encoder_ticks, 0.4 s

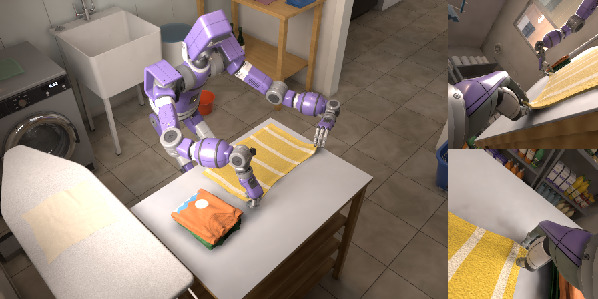R joints 106 35 -66 67 62 -80 28, 653 -229 847, -30 0 -95, 95 -1 -30, 15, tips 15 33 124, 21 63 126, 4 64 125, -13 62 122. L joints 81 23 6 39 92 -89 -89, 649 223 849, 27 -65 -71, -26 66 -71, 4, tips 15 -38 123, 22 -60 126, 5 -56 124, -13 -61 122. Torso joints 339. Base. Camera 1401 -1027 2102, -55 49 -67, 69 72 -3
3250,2450,1300,2808,2759,1139,2368,15,15,33,124,21,63,126,4,64,125,-13,62,122,2972,2308,2112,2494,3100,1035,1034,4,15,-38,123,22,-60,126,5,-56,124,-13,-61,122,339,0,0,2048

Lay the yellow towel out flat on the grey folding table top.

3259,2443,1302,2793,2760,1135,2359,34,15,22,125,21,71,125,4,71,126,-13,71,122,2976,2314,2113,2485,3101,1028,1029,25,15,-29,124,20,-69,124,3,-68,125,-13,-66,122,339,0,0,2048
